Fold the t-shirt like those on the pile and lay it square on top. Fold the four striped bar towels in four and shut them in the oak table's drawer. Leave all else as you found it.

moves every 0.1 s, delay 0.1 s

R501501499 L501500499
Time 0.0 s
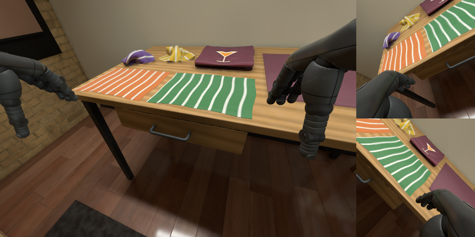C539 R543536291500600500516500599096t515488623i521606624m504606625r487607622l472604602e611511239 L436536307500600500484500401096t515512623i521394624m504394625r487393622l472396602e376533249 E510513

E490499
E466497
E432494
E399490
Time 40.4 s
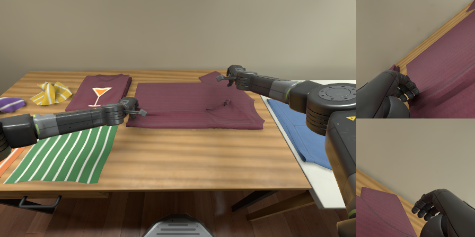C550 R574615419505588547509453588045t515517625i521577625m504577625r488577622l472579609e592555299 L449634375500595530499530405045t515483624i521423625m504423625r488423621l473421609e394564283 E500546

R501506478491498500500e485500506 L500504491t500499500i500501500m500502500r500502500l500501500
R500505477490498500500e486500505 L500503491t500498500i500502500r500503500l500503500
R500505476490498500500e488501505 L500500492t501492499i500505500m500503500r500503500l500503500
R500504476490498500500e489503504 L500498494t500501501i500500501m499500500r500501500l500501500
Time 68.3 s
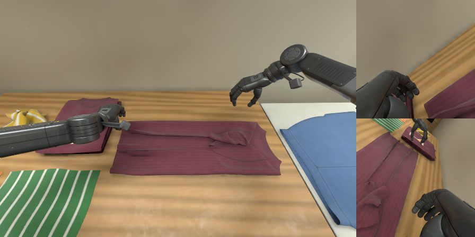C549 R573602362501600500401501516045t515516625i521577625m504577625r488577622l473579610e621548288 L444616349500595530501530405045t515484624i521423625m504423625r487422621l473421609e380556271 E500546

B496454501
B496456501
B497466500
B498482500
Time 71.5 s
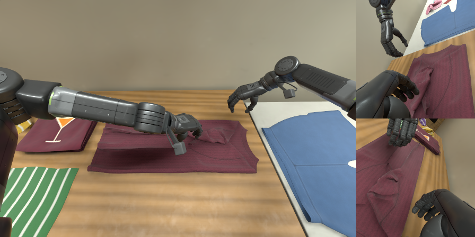C549 R572612361500600500401500514045t515516625i521577625m504577625r488577622l473579610e617553288 L520611321509599505415510448045t515484624i521423625m504423625r487422621l473421609e418544306 E500546

R500504499 L554505484499516502500e555495516
R500506498500499501500 L553507484499516502500
R499504499501499501500 L552506487499515502500
R499506499 L550508487499514502500
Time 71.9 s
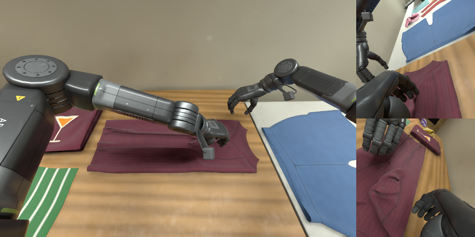C549 R572614361498600500401498513045t515516625i521577625m504577625r488577622l473579610e617554288 L541613315506600502406506468045t515484624i521423625m504423625r487422621l473421609e440543311 E500546

R499508498500499501500 L549510488500514502500
R500509498500500502500 L546511489500513503500e548521499
R499510498 L543512490500512503500e542535496
R499513499501500502500 L539515491500512503500e537544493
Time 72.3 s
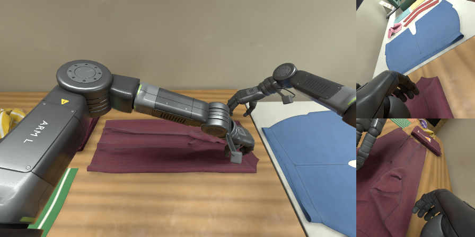C549 R572618361496600500401496512045t515516625i521577625m504577625r488577622l473579610e617557288 L560618311501600500401501486045t515484624i521423625m504423625r487422621l473421609e459550311 E500546

R499518498 L531519494500510502500e532544490
R499524498500500502500 L524524495500508502500e527544488
R499523497 L516523497500506502500e521538487
R499518498 L510519498501504501500e515530489
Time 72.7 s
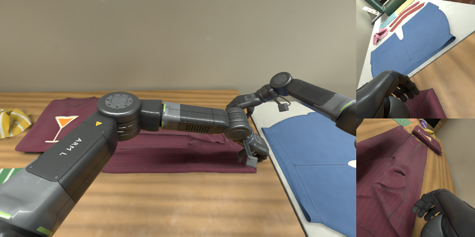C549 R572627360493600500401493512045t515516625i521577625m504577625r488577622l473579610e615561288 L571627309498600499400497498045t515484624i521423625m504423625r487422621l473421609e470567307 E500546

R499509499 L504510499501502500500e508517493
L501503499
hold
L499499499500500500500
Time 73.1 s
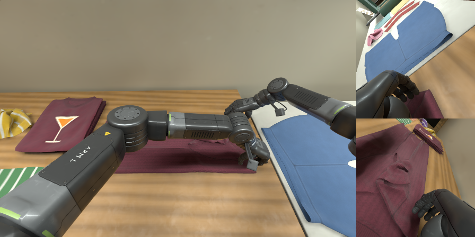C549 R572630360493600501401493512045t515516625i521577625m504577625r488577622l473579610e615563289 L572631309497600500400497500045t515484624i521423625m504423625r487422621l473421609e472572305 E500546

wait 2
L499498499
hold
R499498498 L498497499
hold
R499498498
